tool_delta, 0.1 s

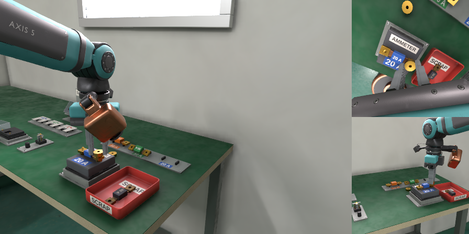R -190 273 551, 0 100 0, 99 0 15, 23. Camera 359, 1 31 95, 100 -4 0

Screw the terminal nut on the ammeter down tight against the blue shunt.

R500500499500500500511
